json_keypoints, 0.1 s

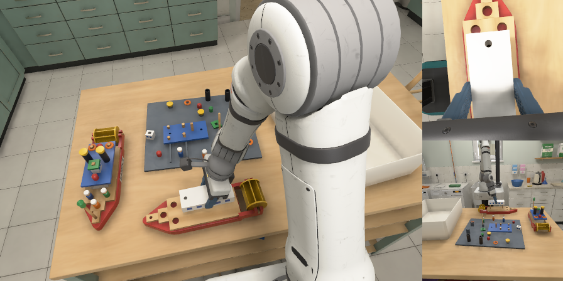R 386 136 110, -1 29 -96, 100 2 0, 56. Base. Camera 49 156 796, 60 -8 -79, -18 -98 -5
{"arm": {"points": [386.9, 101.2, 224.5, 348.3, 135.5, 109.8, 423.8, 136.8, 109.7]}, "base": [0.0, 0.0, 0.000]}

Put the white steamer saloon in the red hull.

{"arm": {"points": [386.9, 101.1, 219.3, 355.2, 135.6, 104.6, 417.2, 136.6, 104.5]}, "base": [0.1, 0.0, 0.000]}
